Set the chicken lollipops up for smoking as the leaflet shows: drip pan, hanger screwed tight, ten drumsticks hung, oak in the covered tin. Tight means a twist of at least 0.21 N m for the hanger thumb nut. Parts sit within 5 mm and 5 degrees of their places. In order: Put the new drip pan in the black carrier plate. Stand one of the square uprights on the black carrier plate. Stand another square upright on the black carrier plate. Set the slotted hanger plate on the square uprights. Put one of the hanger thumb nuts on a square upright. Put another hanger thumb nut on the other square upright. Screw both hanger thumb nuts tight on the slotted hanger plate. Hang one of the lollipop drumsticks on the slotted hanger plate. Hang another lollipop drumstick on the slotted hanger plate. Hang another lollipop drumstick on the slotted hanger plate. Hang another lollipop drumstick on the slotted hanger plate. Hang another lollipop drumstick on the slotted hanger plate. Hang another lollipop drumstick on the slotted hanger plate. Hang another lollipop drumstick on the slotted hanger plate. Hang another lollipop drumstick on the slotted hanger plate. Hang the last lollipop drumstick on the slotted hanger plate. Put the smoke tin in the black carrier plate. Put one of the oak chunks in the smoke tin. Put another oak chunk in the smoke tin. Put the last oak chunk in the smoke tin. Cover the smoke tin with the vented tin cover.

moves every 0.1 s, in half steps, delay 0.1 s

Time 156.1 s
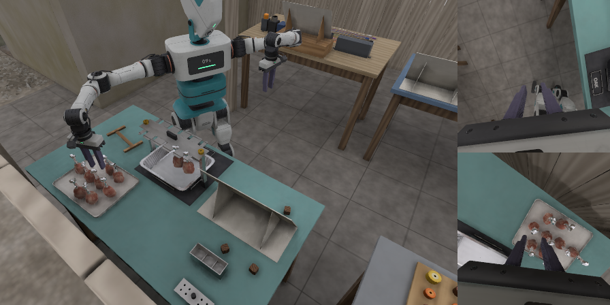C545 R357728449499600500404499529039e353664524 L552700574500600500431500428038e590656635

R497532500
R502510499500502500500
R502500499
hold
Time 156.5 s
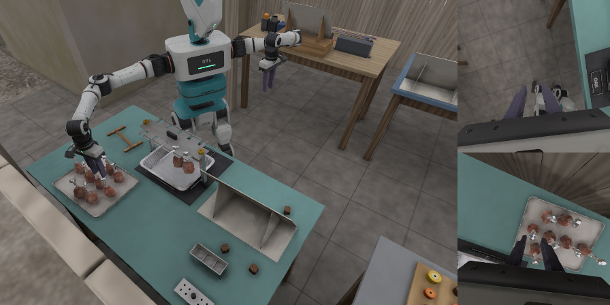C545 R356734449500600500407500538039e353665524 L552700574500600500431500428038e590656635

hold
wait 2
R500522500
R501542502
R501546502
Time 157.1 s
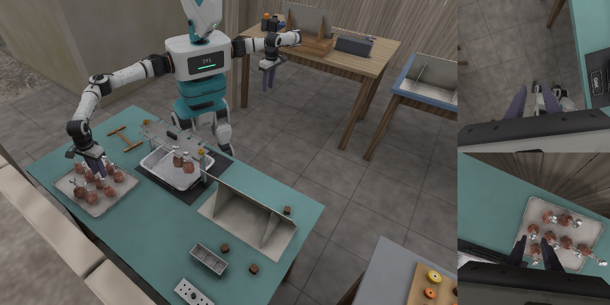C545 R357737449500600500407500538039e353666524 L552700574500600500431500428038e590656635

R500540500
R499524498
hold
hold
